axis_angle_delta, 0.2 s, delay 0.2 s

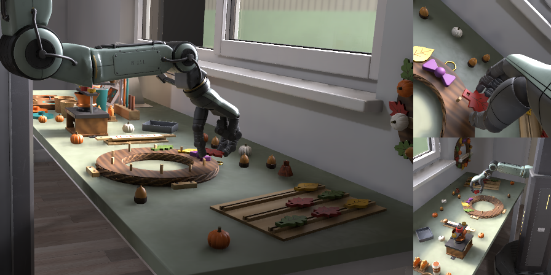R 165 480 72, 0 0 -100, 28 96 0, 41, tips 20 25 149, 30 85 150, 8 86 150, -13 51 68. Base. Camera 1035 -559 380, -64 74 -20, 75 66 5

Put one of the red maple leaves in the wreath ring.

position: -0.5 0.3 -0.3; rotation: 0.03 0.15 -0.99 1.8; gripper: 2.6; thumb: 0.1 1.6 -0.4; index: -0.1 -0.7 -0.2; middle: 0.0 -0.9 -0.3; ring: 0.0 0.0 0.0
